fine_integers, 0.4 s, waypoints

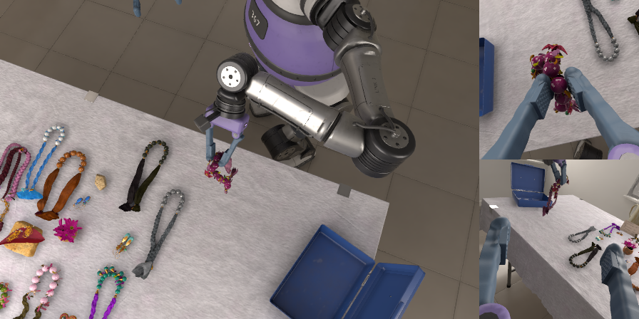R 435 -64 1017, 3 100 -7, 100 -3 0, 100. L 450 407 1003, 42 42 -80, 65 -76 -6, 15. Camera 532 736 1825, -14 -34 -93, -92 39 0
43548,-6353,101731,-12823,-12441,-11920,10000,44990,40696,100262,-25862,-9349,-8290,1477

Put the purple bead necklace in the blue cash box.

43544,-6356,101729,-12829,-12443,-11926,10000,36847,52836,99836,-23239,-12371,-8500,2
